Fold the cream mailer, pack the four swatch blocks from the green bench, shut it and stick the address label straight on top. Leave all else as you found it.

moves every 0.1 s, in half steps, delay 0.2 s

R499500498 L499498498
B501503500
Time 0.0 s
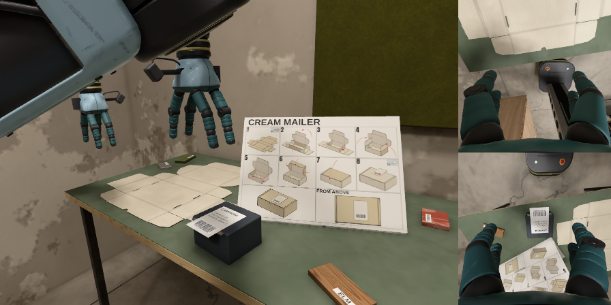C515 R483523371500600500434500575112t519434631i519566631m481566631r481434631e487482295 L402537437500600500566500425112t519566631i519434631m481434631r481566631e326495440

B503511501
R497498500 B505522502
B507533502
B509543503
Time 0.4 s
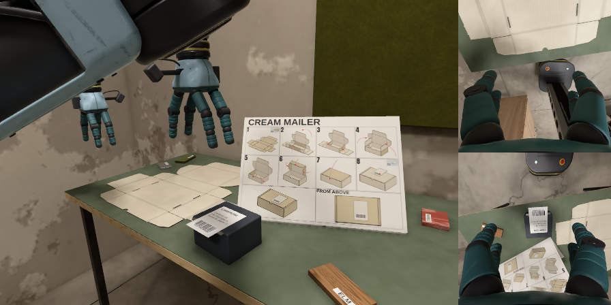C515 R482524373500600500434500575112t519434631i519566631m481566631r481434631e486482297 L401536439500600500566500425112t519566631i519434631m481434631r481566631e325495442

B511551504
B512556504
L499500498 B513559504
B514560504
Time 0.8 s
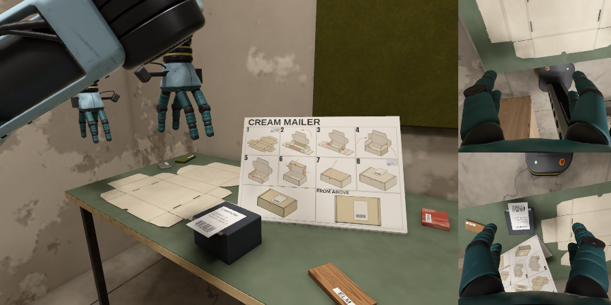C515 R469523395500600500433500575112t519434631i519566631m481566631r481434631e475482320 L387537461500600500567500425112t519566631i519434631m481434631r481566631e312495462

B513559504
B512556504
B511551504
B510544504
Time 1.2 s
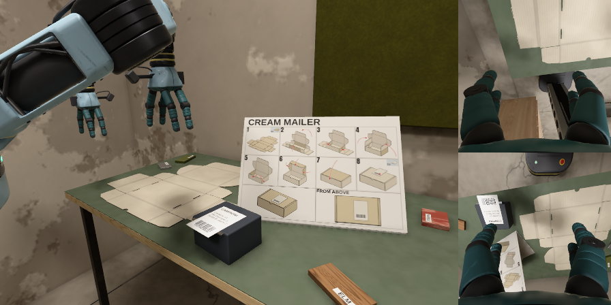C515 R457523417500600499433500574112t519434631i519566631m481566631r481434631e465482339 L374537482500600500567500426112t519566631i519434631m481434631r481566631e301495480

B508535503
B506525502
B503514501
hold
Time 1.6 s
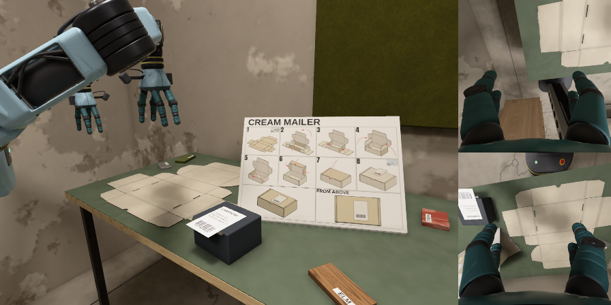C515 R447523435500600499432501573112t519434631i519566631m481566631r481434631e454482359 L363537499500600500568500427112t519566631i519434631m481434631r481566631e288495499

hold
hold
hold
hold
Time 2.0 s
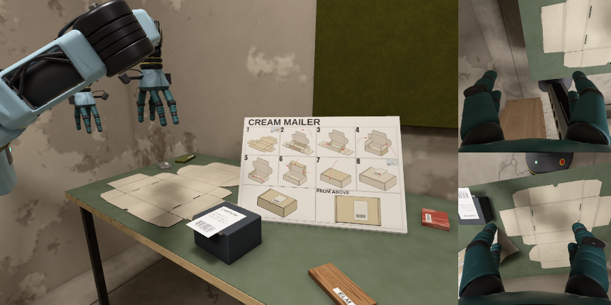C515 R447523435500600500432500573112t519434631i519566631m481566631r481434631e454482361 L363536499500600500568500427112t519566631i519434631m481434631r481566631e288495499

hold
hold
hold
hold
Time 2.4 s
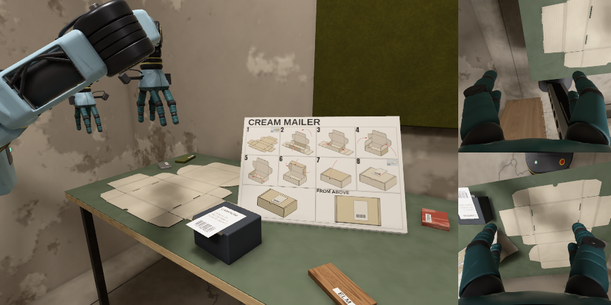C515 R446523436500600499432500573112t519434631i519566631m481566631r481434631e453482361 L363537500500600500568500427112t519566631i519434631m481434631r481566631e287495499

hold
hold
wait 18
R506542482507498505500t500511500i500490500m500490500r500510500 L502506493501516502500t500489500i500511500m500511500r500489500
R514584466513494513500t500512500i500488500m500488500r500512500 L508512488504532502500t500488500i500512500m500512500r500488500
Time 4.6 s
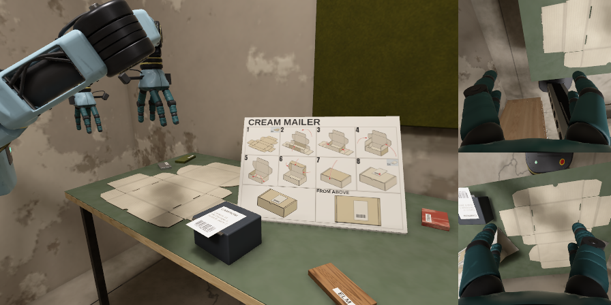C515 R446523436500600500432500573112t519434631i519566631m481566631r481434631e453482361 L363537500500600500568500427112t519566631i519434631m481434631r481566631e287495499

R521614453516492518500t500511500i500489500m500489500r500511500 L512518483505544503500t500489500i500511500m500511500r500489500
R523622449518490519500t500511499i500490499m500490499r500510499 L514518482505548503500t500489500i500511500m500511500r500489500
R522624447518492519500t500511498i500489499m500489499r500511499 L512518483504548502500t500489498i500511500m500511500r500489500
R519624449518492519500t500511493i500489496m500489496r500511496 L510518484504548502500t500489494i500511496m500511496r500489496
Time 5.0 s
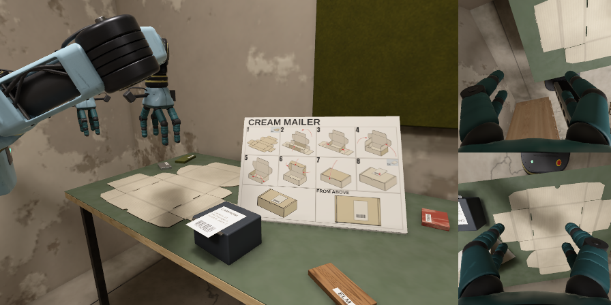C515 R449537431493600506430490570091t519447631i519554632m481554632r481446632e457489353 L364539498499600502554502416091t519553631i519446631m481446631r481554631e289495500

R519622449516492518500t500515484i500488488m500488488r500512488 L509520485506548501500t500487486i500511490m500511490r500489490
R520624451516490518500t500515483i500483482m500483482r500517482 L510520484506548501500t500485483i500515483m500515483r500485483
R521624453515492516500t500508495i500490494m500490494r500510494e492552442 L510520484506548501500t500491491i500511490m500511490r500489490e511494501
R518618455513494513500t500506499i500486495m500486495r500514495e491544453 L510520484506548501500t500497500i500509497m500509497r500490497
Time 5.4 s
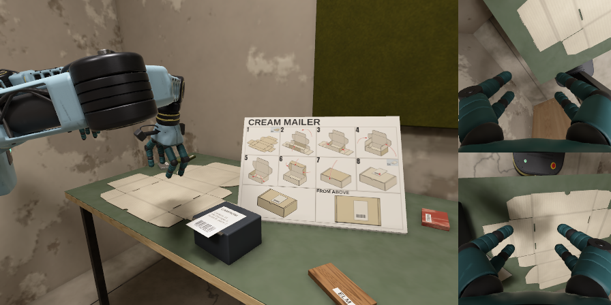C515 R452559423481597516428475565059t519465620i519539625m481539625r481461625e460502339 L366542496498600505527506404060t519537622i519460626m481460626r481540626e291495501

R512582467t500501498i500497496m500497496r500503496e493526472 L510520484506548501500t500498497i500504495m500504495r500496495
R505542481t500507495i500491495m500491495r500509495 L509520485504548499500i500503494m500503494r500497494
Rt500500496i500501495m500501495r500499495 L509520485504548499500t500498496
Rt500503498i500496497m500496497r500504497 L509520485506548498500t500495497i500506497m500506497r500494497
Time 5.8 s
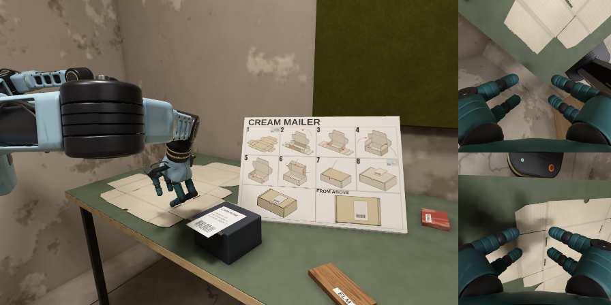C515 R455577416473594522428466560037t519473614i519526615m481526615r481474615e458510330 L369546493500600509495509401041t519529613i519471615m481471615r481529615e293494501

Rt500508495i500487492m500487492r500513492 L510518487506548498500t500489495i500516493m500516493r500484493
Rt500498500i500503499m500503499r500497499 L510518484506548498500t500501500i500499499m500499499r500501499
L510518484504548499500
L509520485505548496500
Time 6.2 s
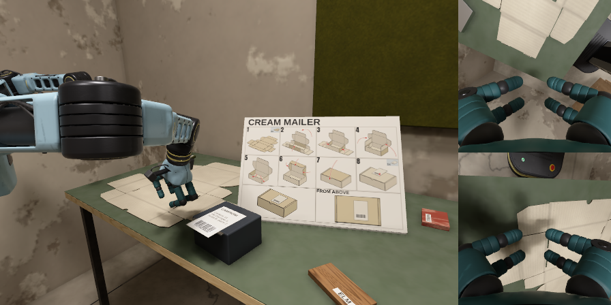C515 R455578416474594522428466560024t519479610i519519610m481519610r481481610e458510330 L370550491504599512470512405025t519521610i519480611m481480611r481520610e294495502

L509520485505548496500i500496501m500496501r500504501
L509520485505548496500
L509520485505548496500e498502501
L510520487503548495500
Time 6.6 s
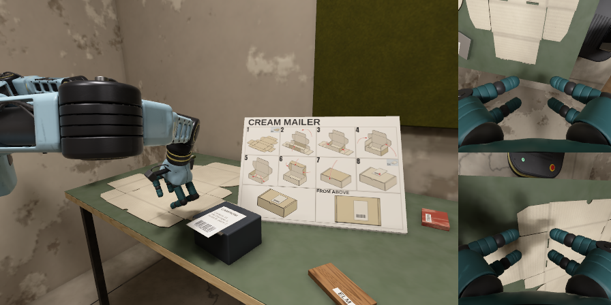C515 R455578416474594522428466560040t519472612i519528612m481528612r481472612e458510330 L373554488509599513442516421039t519528612i519472612m481472612r481528612e294497502

L509520485503548495500
L509520485502548496500
L509520485502548496500
L510518487502548496500
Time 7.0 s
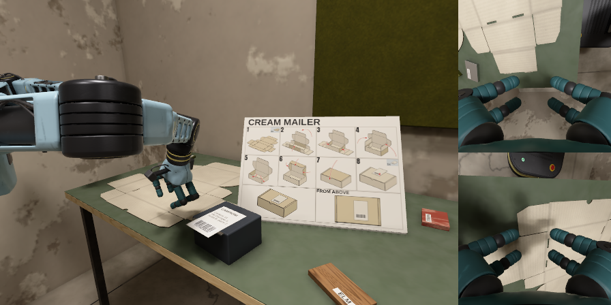C515 R455578416474594522428466560040t519472612i519528612m481528612r481472612e458510330 L375557486515598512424519438039t519528612i519472612m481472612r481528612e294498502

L509518485502548493500
L510518487502548493500
L509520485502548493500
L510520487501548494500
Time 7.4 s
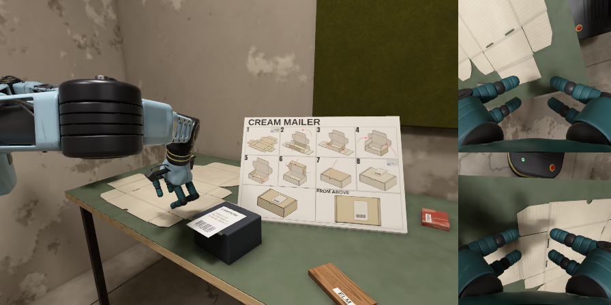C515 R455578416474594522428466560040t519472612i519528612m481528612r481472612e458510330 L377560484520598509410522463039t519528612i519472612m481472612r481528612e293500503

L510520487501548494500
L508520488501548494500e500506500
L508520488501548494500e500502500
L510520487499548493500
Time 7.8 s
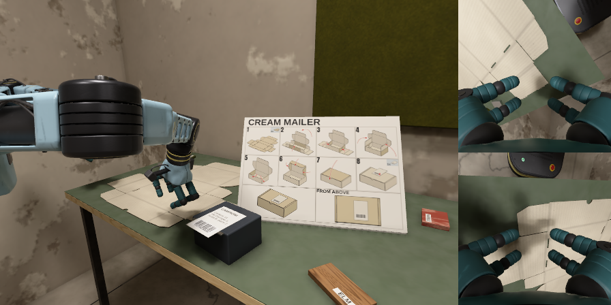C515 R455578416474594522428466560040t519472612i519528612m481528612r481472612e458510330 L379564482525597503404525490039t519528612i519472612m481472612r481528612e292502503

L510520487499548493500
L510518487498548494500
L509518485498548494500
L510520487498548494500
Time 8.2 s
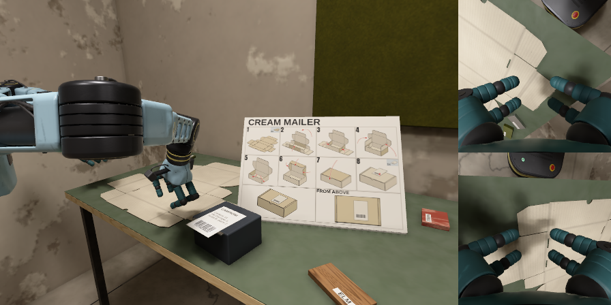C515 R455578416474594522428466560040t519472612i519528612m481528612r481472612e458510330 L381568479528596494407529522039t519528612i519472612m481472612r481528612e293504503

L510520487498548494500
L512522486498546494500
L517532479498544494500
L520544474498538497500
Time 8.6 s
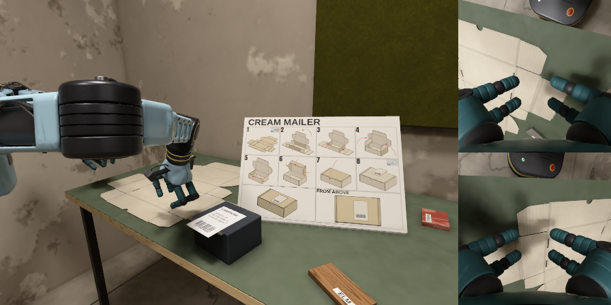C515 R455578416474594522428466560040t519472612i519528612m481528612r481472612e458510330 L383572477528595484418532547039t519528612i519472612m481472612r481528612e295505504

L517536479499524498500
L508518488499512498500
hold
hold
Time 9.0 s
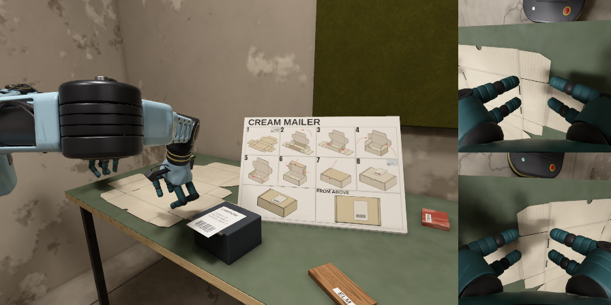C515 R455578416474594522428466560040t519472612i519528612m481528612r481472612e458510330 L386578473526594478427534560039t519528612i519472612m481472612r481528612e300507505

hold
L499500498
hold
R500506500 L500506500
R506542498 L495542504e510506503
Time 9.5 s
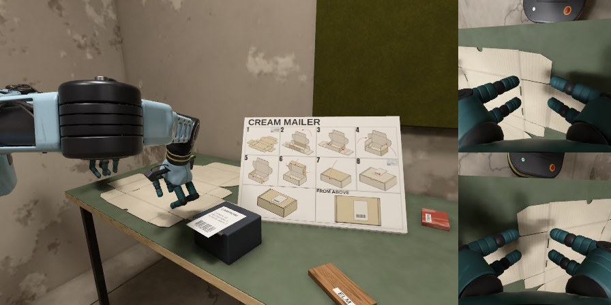C515 R455578416474594522428466560040t519472612i519528612m481528612r481472612e458510330 L386578473526594478428534560039t519528612i519472612m481472612r481528612e300507505

R510578497 L495580507
R509586498 L495588504
R501570502 L500570497
R491542505502500499500 L507540492502498499500
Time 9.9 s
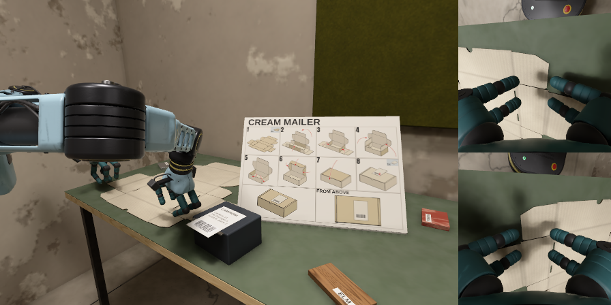C515 R457588416473594521428466560040t519472612i519528612m481528612r481472612e459512332 L386588474526594478428534560039t519528612i519472612m481472612r481528612e303509506

R483518508 L510518487
R479506512 L516508485t500501501
R480506516t500499501 L519506482
R484506512 L517506486t500502502r500502502
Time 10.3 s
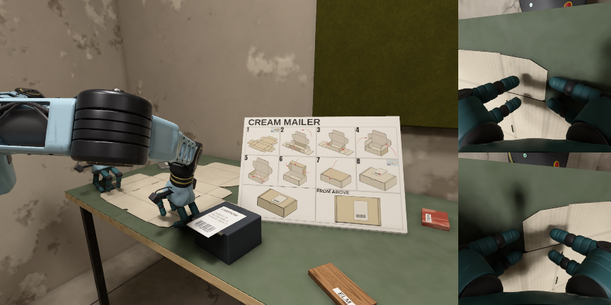C515 R455592417474594522428466560039t519473611i519528612m481528612r481473611e459514334 L387592473526594479428534560038t519527611i519472612m481472612r481526611e306511507

R488504507t500498502r500498502 L508506491t500503502r500503502
R484506505 L502506496499502498500t500503502r500503502
R475506504501502502500 L496508498499504498500t500502502r500502502
R466508502501504502500t500499501 L488508502499506498500
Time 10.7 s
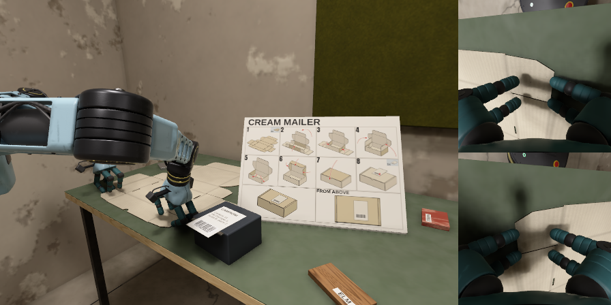C515 R454592418475594521428467560040t519472612i519528612m481528612r481472612e460514335 L389592472526594479427533560039t519527612i519472612m481472612r481527612e308511507

R454508500502506503500t500499501 L482508506499506498500t500503502r500503502
R447508501502508503500 L476508509498508497500
R446510499501508504500 L475508510496508498500t500503502r500503502
R446510499501508504500 L475508510496508498500
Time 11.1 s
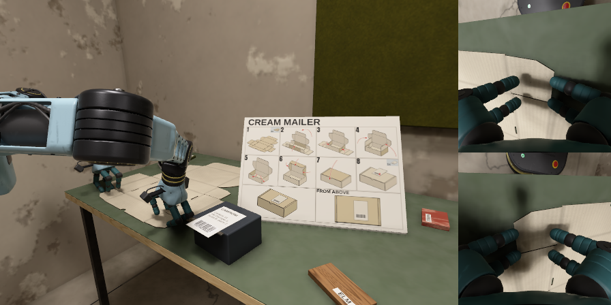C515 R449592417476594522429467562040t519472613i519528612m481528612r481471613e459514334 L386592473525594479430533563039t519528612i519472612m481472612r481528612e305511506

R446510499501510504500 L476508509499508498500t500503502r500503502
R447510501502510503500 L476510509499508498500
R449510500502508503500 L478510507499508498500
R453510502502506503500 L479510506497506500500t500503502
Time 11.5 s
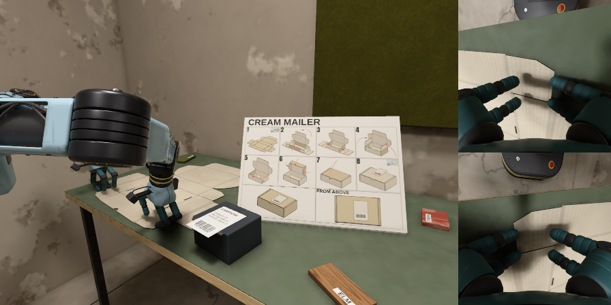C515 R443592417477595523432467566040t519472612i519528612m481528612r481472612e459514333 L382592475524594477432533566039t519528612i519472612m481472612r481528612e301511506

R458510502501506504500 L484510505497506500500r500503502
R470510504 L488510502
hold
hold
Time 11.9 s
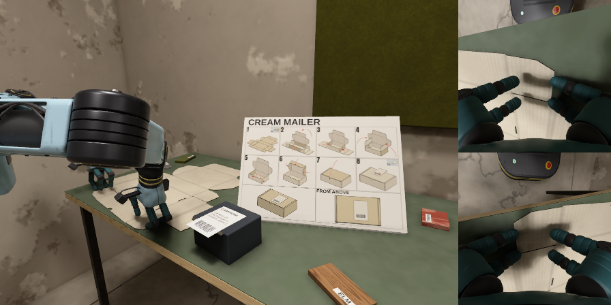C515 R437592416478595524435468568040t519472612i519528612m481528612r481472613e459514332 L379592477523595477435533569040t519528612i519472612m481472612r481528612e297512505

hold
R492510496t500486513i500514515m500514515r500484516 L491508502
R500506490t500470520i500521519m500521519r500474520 L486508508t500503502e489498496
R506492488t500474519i500518515m500518515r500474519 L483508514
R507484492t500476512i500514507m500514507r500478511 L482502516
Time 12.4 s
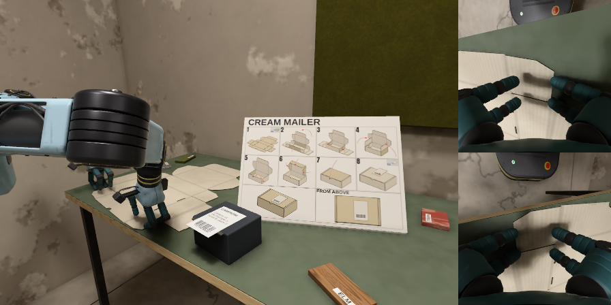C515 R437590416478595524435467568048t519470618i519535620m481535620r481470618e459514332 L378592477523594476435533569039t519527612i519472612m481472612r481528612e297512505

R503506500500500500500t500485501i500495496m500495496r500486501 L508502497500500500500t500505503
Rt500488495i500492495m500492495r500489496 Lr500505503
Rt500490493r500492494 L514502489
Rt500491494r500491494 Lt500503502
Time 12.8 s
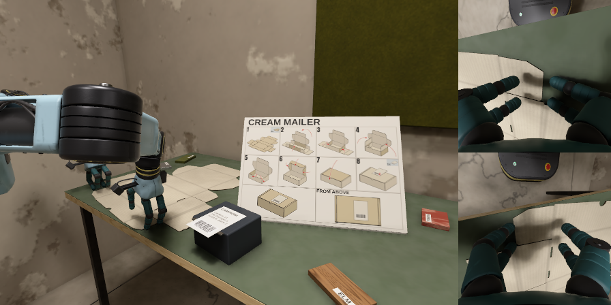C515 R437586416479595522434469569069t518461633i519546629m481546629r481460633e458512331 L376592479523594476435533569040t519528613i519472612m481472612r481528613e294511504

Rt500493495r500491495 Lr500502501
R502492499t500484502i500511506m500511506r500480501 L503502498t500502501
R502450503t500484504i500512506m500512506r500478503 L502494499
R502424522498500497500t500485504i500510504m500510504r500481502 L498478501r500501500
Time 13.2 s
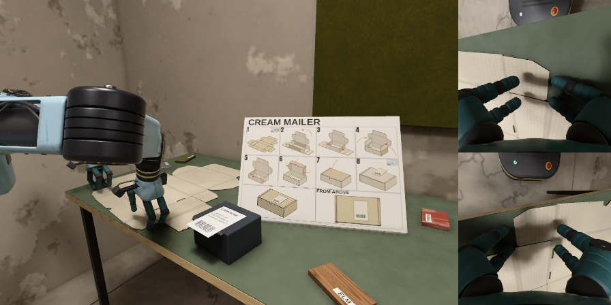C515 R437588416479595523434469569071t519454625i519541626m481541626r481456626e459513331 L377591478522595476435533569041t519530614i519472612m481472612r481530614e296511505

R500434564490500490500t500498502r500498502 L489456506498500497500t500501500
R494464605482500484500t500506501r500508501e523458648 L485448507t500498498r500499498
R493486633477500480500t500508501r500510502e512462689 L487464506496500498500r500498498
R493494643476500476500 L494484505r500499499
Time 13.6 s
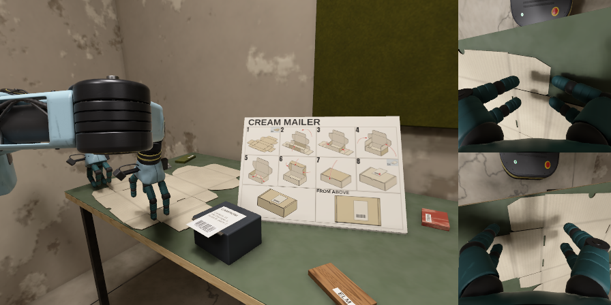C515 R438578422482596520433473570097t518440630i519552631m481552631r481438630e460510334 L377587478523594476435534569042t519530614i519472612m481472612r481530614e294511504

R495496642476500476500
R493506623481500479500
R492528577489500486500
R495548535
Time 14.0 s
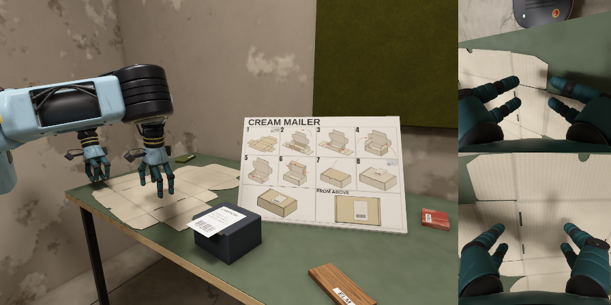C515 R438577449495600503431495572090t518447631i519553631m481553631r481446631e457504374 L376584479524594474436535568040t519528612i519472612m481472612r481528612e290510503

R498556507
R502554499
R500550497
R500542500
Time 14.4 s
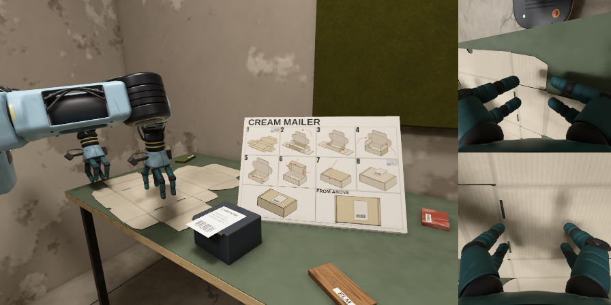C515 R437586453498600500431499572090t518447631i519553631m481553631r481446631e455508382 L376584479524594474436535568040t519528612i519472612m481472612r481528612e290510503

R500526497
R500512497r500501500
hold
Rr500502500
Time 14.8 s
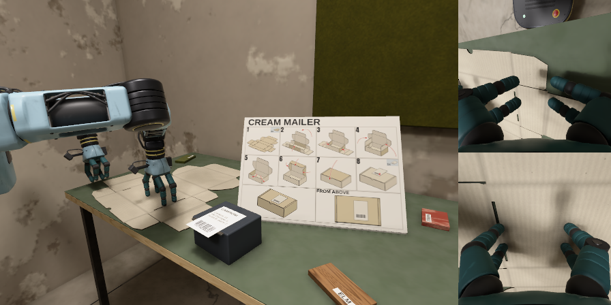C515 R437590454500600500431500572091t518446631i519553631m481553631r481445631e454510383 L375584479524594474436535568040t519528612i519472612m481472612r481528612e290510503

hold
Rt500501501r500503501
R500516497 L503518500
R500520497t500502501 L506542501
R502522496i500500501 L508552497
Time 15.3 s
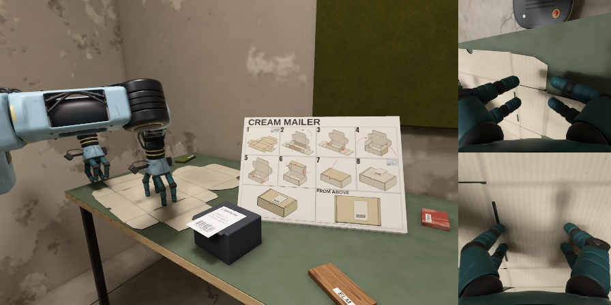C515 R437590454500600500431500572091t518446631i519553631m481553631r481446631e454510383 L376584479524594474436535568040t519528612i519472612m481472612r481528612e290510503

Rr500504501 L509544493
Rm500500501 L513526490
L514510486
Rm500500501r500504501 L518504484
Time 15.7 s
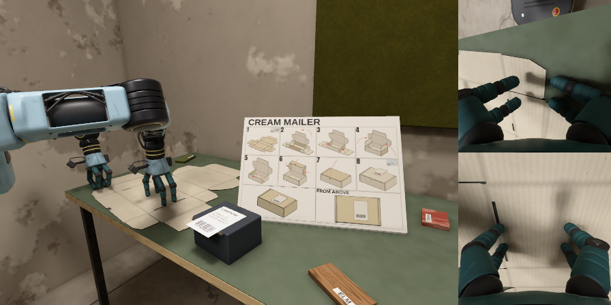C515 R437590453500600500431500572091t518446631i519553631m481553631r481446631e454510383 L377592479524594474436535568040t519528612i519472612m481472612r481528612e294512504

L518502481
L516502485
Rr500505501
Rt501503501
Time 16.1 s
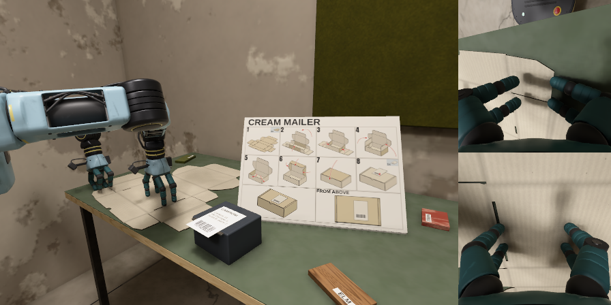C515 R437590454500600500431500572091t518446631i519553631m481553631r481446631e454510383 L379592477523594475435534568040t519528612i519472612m481472612r481528612e297512505

Ri500501500m500501500 L508504491
Rr500506501
hold
Rt500504501r500506501
L507502492
Rr500507501 L505496493
Ri500501500m500501500 L505490493
R500522497 L507478492
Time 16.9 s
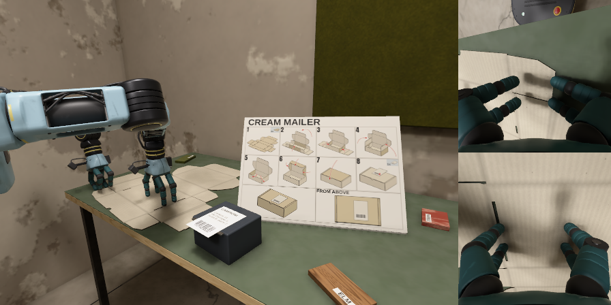C515 R437590453500600500431500572091t519446631i519553631m481553631r481446631e454510383 L379592477523594475435534568040t519528613i519472612m481472612r481528613e298512505

L510464490e502482499
L516452485t500499499r500498499e503478500
Rt501504501 L524444476
Rm500500499 L532442467t500498498r500498498
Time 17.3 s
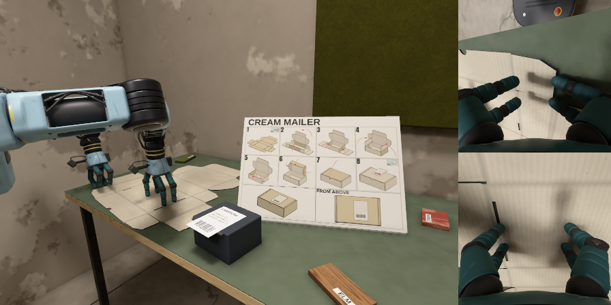C515 R437590453500600500431500572091t518447631i519553631m481553631r481447631e454510383 L379587476524594475435534568041t519529613i519472612m481472612r481530614e297509505

Ri500500499 L542448459
Rr500507501 L547458453r500498498
L550470447
Rm500500501 L553482445
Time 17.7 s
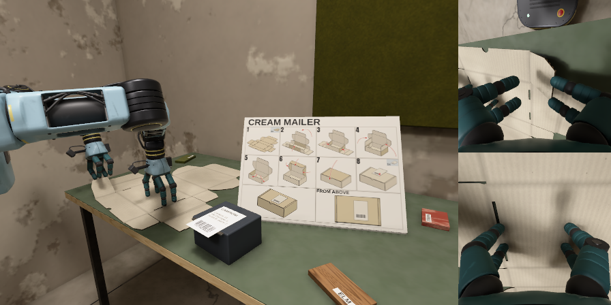C515 R437590453500600500431500572091t519446631i519553631m481553631r481446631e454510383 L384577472523594476435534568039t519527611i519472612m481472612r481527611e302505506

Ri500500501 L555494444r500501501
L553508445t500502502r500502502e576490499
Ri500499501m500499501 L550522447t500503503r500502503
L545538454t500504503r500503503
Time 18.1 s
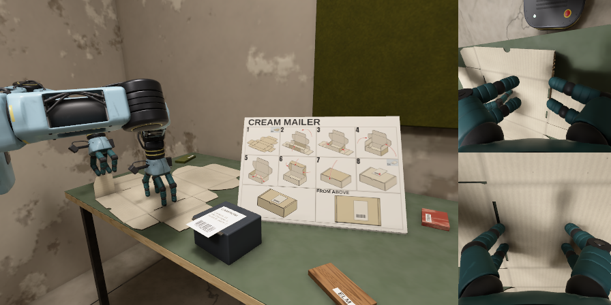C515 R437590453500600500431501572091t519447631i519554630m481554630r481447631e454510383 L391574464523594475435534568037t519526610i519472612m481472612r481526610e311504506

Rm500498501 L536554461499500498500r500504503
Ri500498501r500506502 L526566472t500506503r500505503
L516566482r500505502
L510558490t500500499
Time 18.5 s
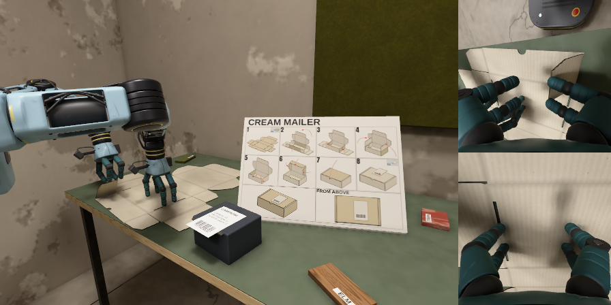C515 R437590453500600500431500572091t519447631i519554631m481554631r481448631e454510383 L400580455523594475435534568039t519528613i519472612m481472612r481527612e326505505

Rm500498501 L505548493t500499499r500501500
Ri500498501 L502534499r500500499e507512499
L500516500e504498499
Rr500506501 L497498502e497492500
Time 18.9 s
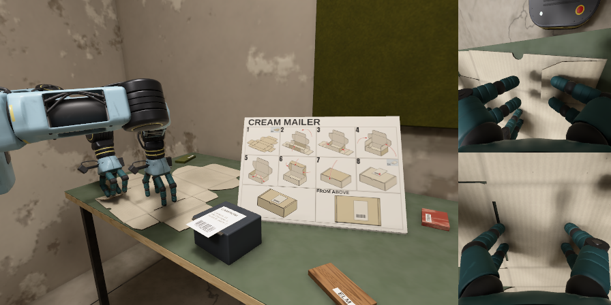C515 R437590453500600500431500572091t519447631i519554631m481554631r481447631e454510383 L401589453523594475436534568040t519528613i519472612m481472612r481529613e329509505

Rm500498500 L492470509r500502502
L481442521t500502502r500503502
L466424537r500501501
L458418546
